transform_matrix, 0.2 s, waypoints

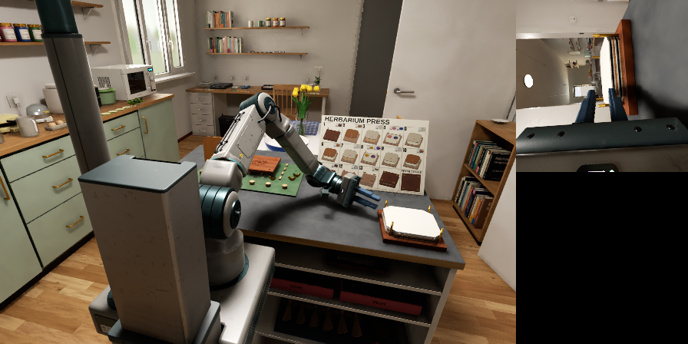R 458 -404 66, -41 -90 -14, 0 15 -99, 20. Base. Camera -451 -258 560, 87 25 -42, 27 -96 -1
matrix: -0.913 -0.005 -0.408 0.458 0.402 0.152 -0.903 -0.404 0.066 -0.988 -0.137 0.066; gripper: 0.020
base: 0.000 0.000 0.000

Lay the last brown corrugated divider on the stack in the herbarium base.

matrix: -0.904 -0.028 -0.428 0.470 0.414 0.204 -0.887 -0.380 0.112 -0.979 -0.173 0.082
